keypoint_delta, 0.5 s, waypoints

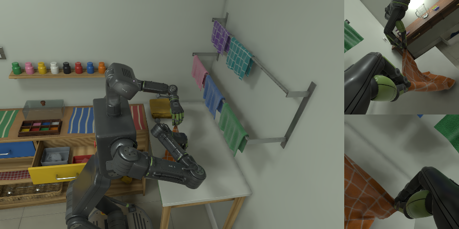R 147 1007 1027, 22 97 7, 92 -23 32, 0, tips 13 37 125, 18 46 124, 4 47 125, -13 47 122, -28 49 109. L 112 1010 1236, 9 91 -41, -20 42 89, 0, tips 14 -44 124, 23 -47 125, 4 -51 127, -13 -47 122, -27 -49 109. Base. Camera 1383, 6 60 79, 100 -10 0

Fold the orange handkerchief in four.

R523445467514498504514496504t505525490i501489496m501494497r500501500l500500500 L526445471501499494501498494t503479491i497510495m501510495r500500500l500500500 B500500500
